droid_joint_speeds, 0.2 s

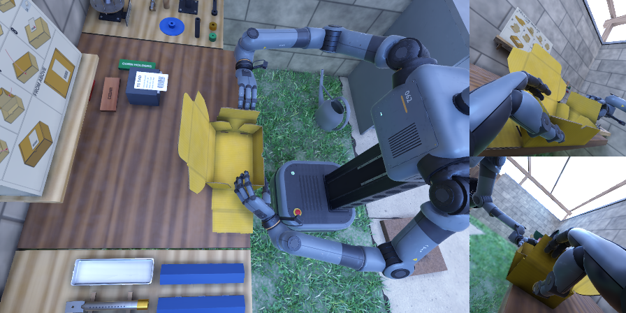R joints 30 53 -23 82 140 -75 -84, 554 -163 855, 2 72 -70, 0 70 72, 62, tips 17 8 124, 27 86 125, 6 86 125, -16 86 121. L joints 0 32 -9 99 134 -41 -33, 533 105 826, 5 -99 -13, -89 1 -46, 72, tips 17 -1 125, 27 -90 126, 6 -90 126, -17 -92 122. Torso joints 560. Base. Camera 739 360 1636, -16 -38 -91, -99 3 16

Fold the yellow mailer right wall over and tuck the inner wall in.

[0.01, -0.20, -0.03, -0.03, 0.05, 0.11, -0.11, 0.36, 0.000, 0.000, 0.000, 0.000, 0.000, 0.000, 0.000, 0.000, 0.000, 0.000, 0.000, 0.000, -0.02, -0.01, 0.00, 0.01, 0.00, 0.01, -0.01, 0.10, 0.000, 0.000, 0.000, 0.000, 0.000, 0.000, 0.000, -0.010, -0.002, 0.000, 0.000, 0.000, 0.002, 0.000, 0.000, 0.00]
